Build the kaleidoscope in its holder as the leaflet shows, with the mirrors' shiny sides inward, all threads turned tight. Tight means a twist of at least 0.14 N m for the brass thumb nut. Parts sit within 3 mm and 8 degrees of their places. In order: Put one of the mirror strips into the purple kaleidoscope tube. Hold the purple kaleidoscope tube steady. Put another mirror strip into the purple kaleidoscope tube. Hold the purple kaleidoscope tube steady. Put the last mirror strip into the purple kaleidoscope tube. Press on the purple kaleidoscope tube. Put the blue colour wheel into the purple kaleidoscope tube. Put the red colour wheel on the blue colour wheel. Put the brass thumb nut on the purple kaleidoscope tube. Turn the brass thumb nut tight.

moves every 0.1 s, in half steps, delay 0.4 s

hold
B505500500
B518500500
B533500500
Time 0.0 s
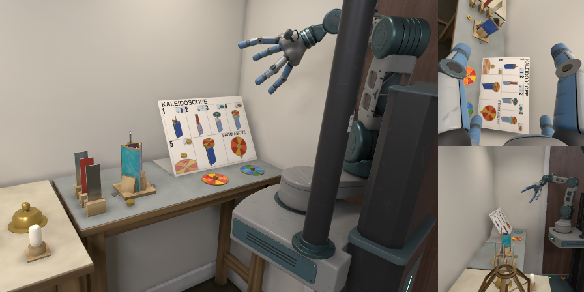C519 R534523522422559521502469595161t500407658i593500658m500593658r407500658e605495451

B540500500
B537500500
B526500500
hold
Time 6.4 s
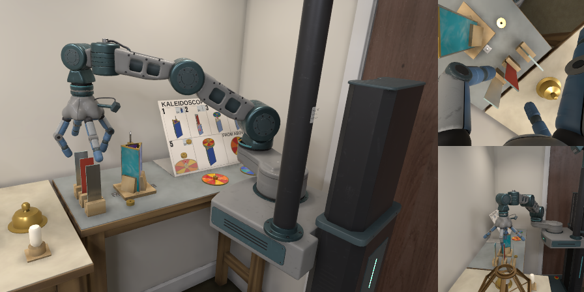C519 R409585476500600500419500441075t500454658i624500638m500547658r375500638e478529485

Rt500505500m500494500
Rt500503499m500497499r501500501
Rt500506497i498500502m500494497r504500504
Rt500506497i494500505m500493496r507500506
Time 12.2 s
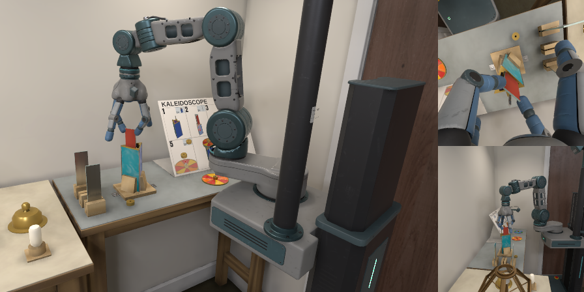C519 R436577499501600500408501540033t500476657i599500656m500528657r403500656e503495479

hold
hold
Rt500508497m500486494
Rt500499500m500499500
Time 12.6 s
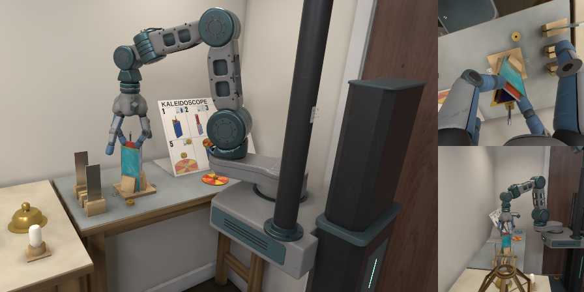C519 R436585499500600500408500540033t500476657i599500656m500527657r403500656e501495479

Rt500498500m500502500
Rt500496500m500504500
Rt500488500i507500496m500511500r492500496
R500502500t500477500i515500491m500522500r486500492
Rt500475500i515500491m500524500r480500488
Rt500485500i514500490m500521500r483500489
Rt500498500i513500490m500504500r486500490
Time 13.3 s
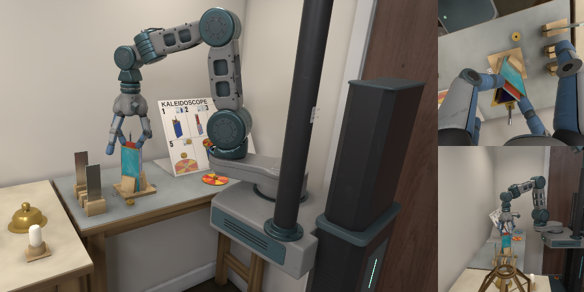C519 R436585499500600500408500540038t500473657i599500656m500530657r403500656e501495479

Rt500504500i510500492m500496500r491500493
Rt500505501i507500494m500493501
hold
Rr499500499
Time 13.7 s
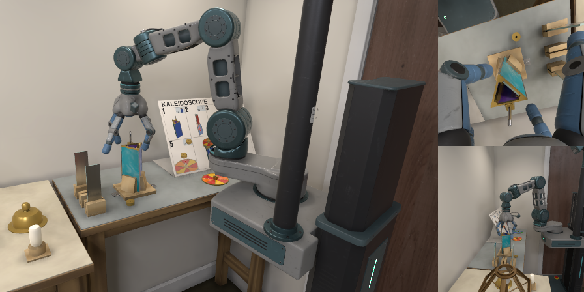C519 R436586499500600500408500540084t500449657i613500647m500552657r385500646e501496479

Rm500499500
R500490500
R500474500
R497454493502494501500
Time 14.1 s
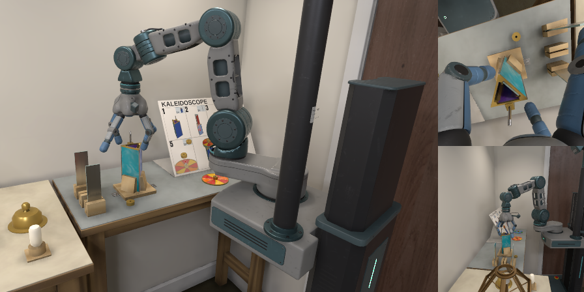C519 R436586499500600500408500540076t500453658i623500639m500548658r377500639e501496479

R494438484505486503500
R486446468513474506500
R477474449518460510500
R470498435523450509500
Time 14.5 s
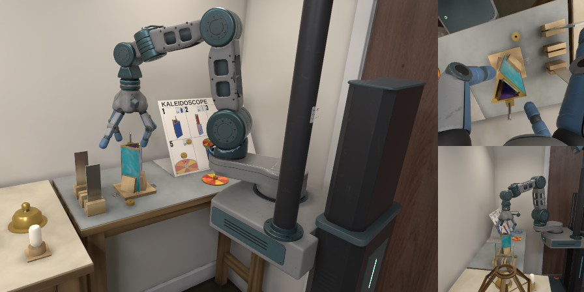C519 R436582498500600500408500540074t500454658i624500638m500547658r376500639e502495479

R469510432528446510500
R469514432529446508500
R469514432531446505500
R469514432532446503500
